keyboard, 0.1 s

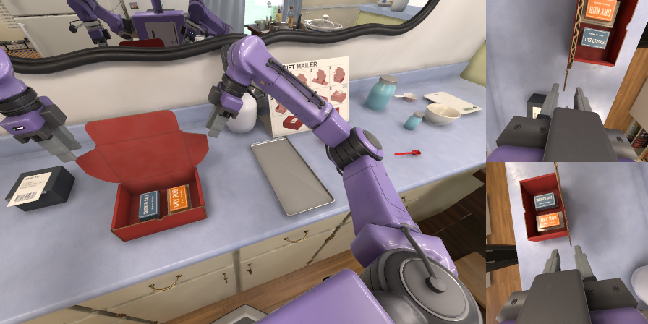R -89 329 447, -48 87 -14, -30 -1 96, 30. L -433 320 343, 6 100 4, 27 2 -96, 32. Base. Camera 553, 0 72 69, 100 0 0

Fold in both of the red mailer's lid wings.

R> a4 f6 s1 L> f7
